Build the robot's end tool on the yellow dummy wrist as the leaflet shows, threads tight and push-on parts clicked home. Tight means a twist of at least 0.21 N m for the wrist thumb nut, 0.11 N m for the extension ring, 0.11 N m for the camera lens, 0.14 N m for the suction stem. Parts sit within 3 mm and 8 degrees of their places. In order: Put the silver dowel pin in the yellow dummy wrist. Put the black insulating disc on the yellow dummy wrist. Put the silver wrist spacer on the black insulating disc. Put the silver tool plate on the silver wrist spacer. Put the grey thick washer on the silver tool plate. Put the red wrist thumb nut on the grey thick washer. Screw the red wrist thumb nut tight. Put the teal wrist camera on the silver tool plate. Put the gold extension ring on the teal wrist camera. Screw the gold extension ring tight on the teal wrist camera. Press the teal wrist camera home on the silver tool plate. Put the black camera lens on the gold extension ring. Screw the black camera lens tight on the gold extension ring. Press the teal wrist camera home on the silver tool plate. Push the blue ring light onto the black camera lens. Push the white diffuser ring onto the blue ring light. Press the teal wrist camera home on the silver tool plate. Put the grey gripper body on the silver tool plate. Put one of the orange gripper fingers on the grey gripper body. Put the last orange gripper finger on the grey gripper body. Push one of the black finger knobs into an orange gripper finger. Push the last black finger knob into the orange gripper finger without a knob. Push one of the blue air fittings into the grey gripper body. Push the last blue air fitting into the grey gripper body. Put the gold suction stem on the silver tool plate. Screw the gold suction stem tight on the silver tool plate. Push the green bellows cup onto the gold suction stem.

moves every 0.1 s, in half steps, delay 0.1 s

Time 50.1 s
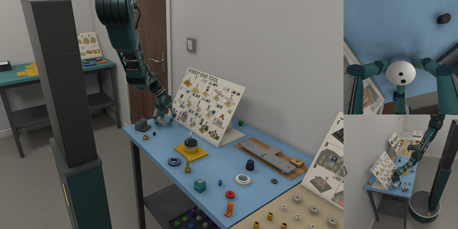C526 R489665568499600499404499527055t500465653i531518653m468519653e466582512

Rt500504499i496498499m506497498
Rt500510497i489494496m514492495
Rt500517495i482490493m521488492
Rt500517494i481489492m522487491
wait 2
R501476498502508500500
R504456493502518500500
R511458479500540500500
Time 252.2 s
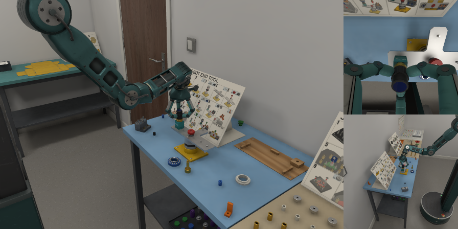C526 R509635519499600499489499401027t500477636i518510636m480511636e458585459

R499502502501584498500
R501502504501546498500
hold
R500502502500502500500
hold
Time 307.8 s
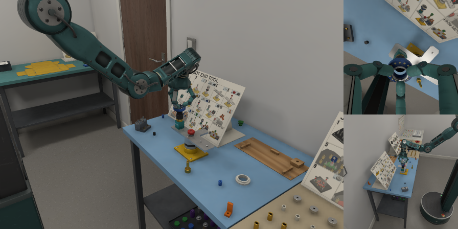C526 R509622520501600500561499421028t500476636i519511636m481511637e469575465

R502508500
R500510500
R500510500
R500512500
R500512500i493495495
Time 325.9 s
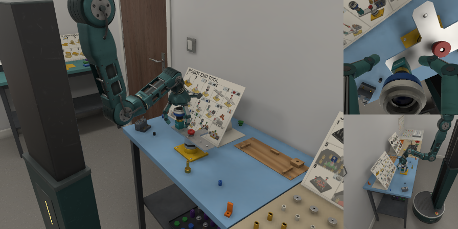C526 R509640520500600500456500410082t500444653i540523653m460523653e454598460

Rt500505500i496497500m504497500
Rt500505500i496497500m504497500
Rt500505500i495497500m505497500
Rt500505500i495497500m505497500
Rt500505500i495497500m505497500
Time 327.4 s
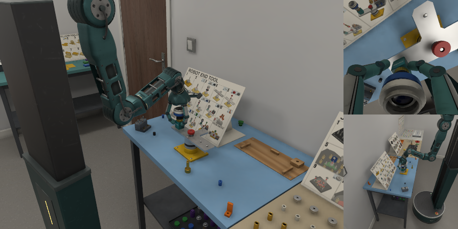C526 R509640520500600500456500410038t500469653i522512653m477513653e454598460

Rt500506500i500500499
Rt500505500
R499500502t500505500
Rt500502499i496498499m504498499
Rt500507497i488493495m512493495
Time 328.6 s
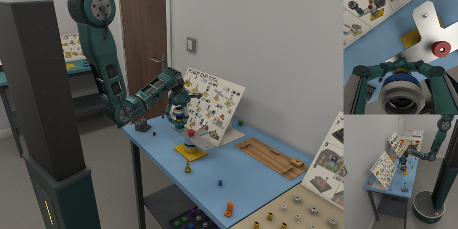C526 R509640520500600500456500410032t500476652i520511652m478513652e454598460

R500502502
R500504502
R499506502
R499508502
R499510502
hold
R500502502
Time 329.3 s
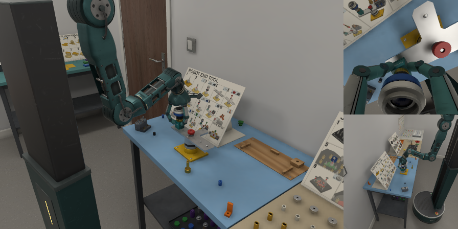C526 R509641520500600500456501410031t500476652i520511652m478513652e454598460

hold
hold
R499502502
hold
hold
Rt500509497i488494495m512493495
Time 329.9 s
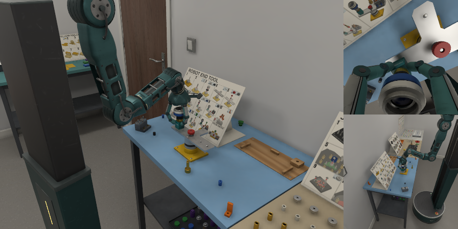C526 R509640520500600500456500410033t500475652i520512652m478513652e454598460

Rt500502499i497498499m503498499
Rt500499500i501500500m499500500
Rt500499500i501501500m499501500
Rt500498500i501501500m499501500
Rt500497500i502501500m498501500
Rt500492500i507504500m494503500
Rt500488500i514508499m488507500
Rt500484500i516509499m486508500
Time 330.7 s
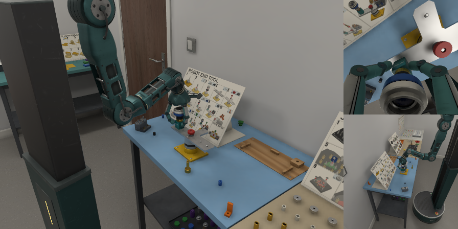C526 R509641521500600500456500410045t500468652i526515652m473516652e454598460

Rt500489500i511506500m490506500
hold
hold
hold
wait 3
R500490500
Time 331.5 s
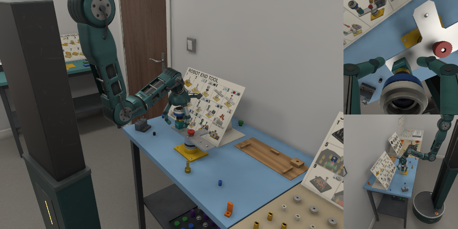C526 R509641520500600500456500410073t500455652i539522652m461523652e454598460

R500466500
R500438500
R500412500
R491402506500494500500
R469416524500472500500
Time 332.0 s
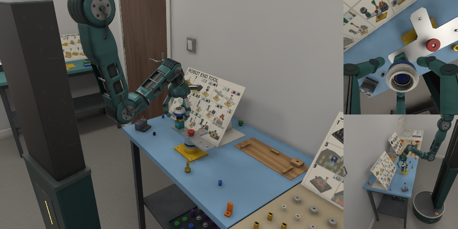C526 R508623521501600501457501410073t500455652i539522652m461523652e459597465

R445446545498450500500
R428486558498434500500
R417518564499426502500
R414536567500422502500
R414542567500422502500
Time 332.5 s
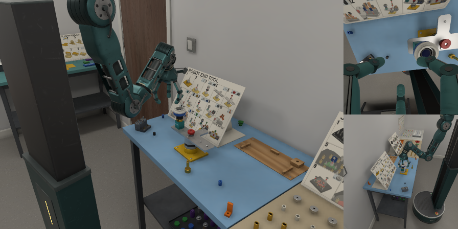C526 R489620536501600500516500401073t500455652i539523652m461523652e459596472

R414548567500422502500
R415554565500424502500
R419560564502428501500
R426568558502432501500
R438572547500444502500
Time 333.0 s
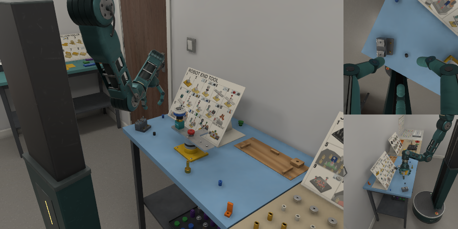C526 R468635553501600500575499434073t500455652i539523652m461523652e457593482

R453570535500458502500
R472564521502476501500
R488550509502488501500
R497524503
R500506500
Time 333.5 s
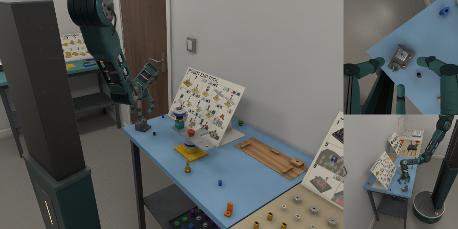C526 R460649558501600500588499452073t500455652i539522652m461523652e456591487

hold
hold
R502518500
R502536500
R500544500
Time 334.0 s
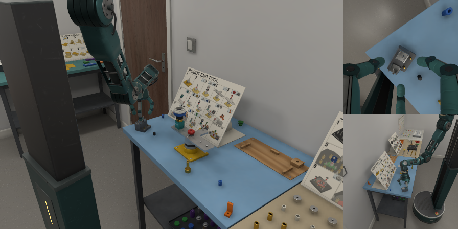C526 R461652558500600500588500452073t500455652i539522652m461523652e456591487

R500544500500500502500
R500540498
R500532500500500500500
R500518500
hold
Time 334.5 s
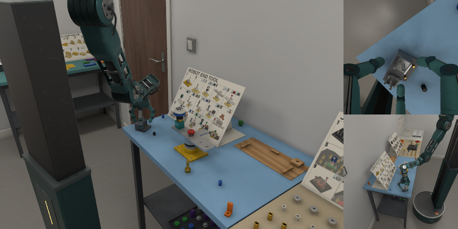C526 R461662558500600500588500452073t500455652i539523652m461523652e457591488

hold
Rt500502500i498499500m502499500
Rt500504500i496498500m504498500
Rt500504500
Rt500504500i496498500m504498500
Rt500504500i496498500m504498500
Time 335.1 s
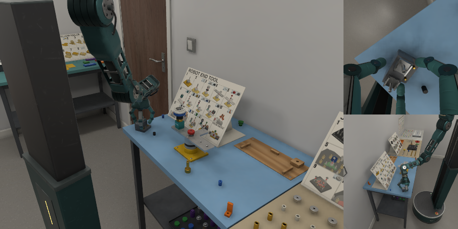C526 R461662558500600500588500452064t500460652i535520652m465520652e457591488

Rt500504500i496498500m504498500
Rt500504500i496498500m504498500
Rt500504500i496498500m504498500
Rt500504500i496498500m504498500
Rt500504500i496498500m504498500
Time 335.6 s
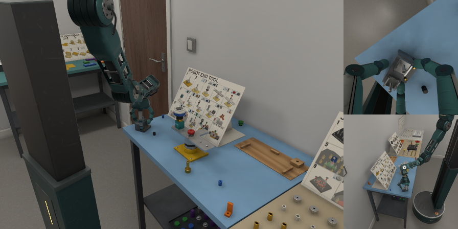C526 R461662558500600500588500452052t500466652i530517652m470517652e457591488

Rt500504500i496498500m504498500
Rt500504500i501500500m504498500
Rt500499500m504497500
Rm505497500
Rt500501500i499500500m501499500
Rt500509498i490494497m509495496
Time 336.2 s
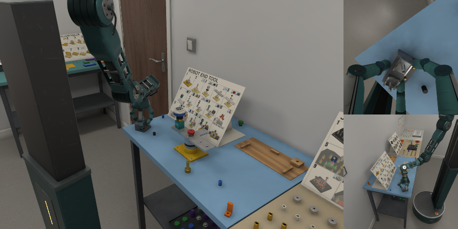C526 R461662558500600500588500452049t500467652i530517653m474515653e457591488

Rt500516494i481489492m518490491
Rt500521492i476486488m525486487
R500500500i480488490m521488489
Ri483490492m519489490
hold
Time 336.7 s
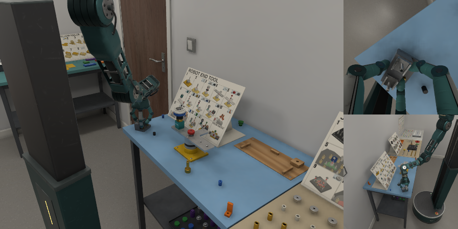C526 R461663558500600500588500452037t500467653i521512650m480512650e457591488

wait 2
R500476500
R500446500
R503418497500504500500
R510398489500508500500
R517390479500514500500
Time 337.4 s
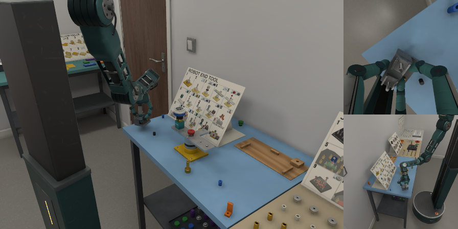C526 R461650558500600500587500450036t500467653i520512650m480511650e456592485

R526392471498522500500
R537400460498532500500
R549408450500540500500
R558424438498548500500
R567436429498556500500
